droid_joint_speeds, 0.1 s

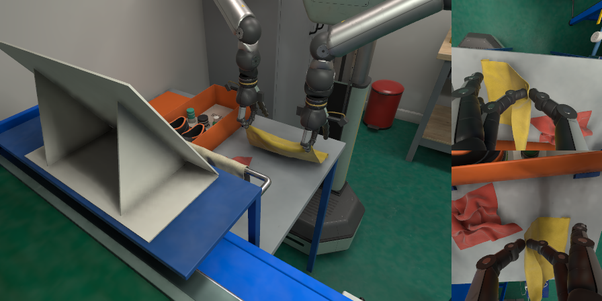R joints 97 23 -121 97 -61 2 -17, 520 -121 131, 1 0 -100, -100 0 -1, 0, tips 0 -11 143, 23 84 143, 0 7 144, -23 87 141. L joints 96 20 -122 95 -60 3 -15, 518 106 120, 0 -1 -100, 100 1 0, 0, tips 0 11 143, 23 -79 145, 0 -6 144, -23 -84 143. Torso joints 888. Base. Camera 1274 372 711, -62 -49 -61, -59 80 -5

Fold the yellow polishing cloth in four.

[0.06, 0.06, 0.03, 0.16, -0.05, -0.02, 0.08, 1.00, 0.000, 0.000, 0.000, 0.000, 0.000, 0.000, 0.000, 0.000, 0.000, 0.000, 0.000, 0.000, 0.05, 0.04, 0.04, 0.14, -0.05, -0.02, 0.09, 1.00, 0.000, 0.000, 0.000, 0.000, 0.000, 0.000, 0.000, 0.000, 0.000, 0.000, 0.000, 0.000, 0.001, 0.000, 0.000, 0.00]
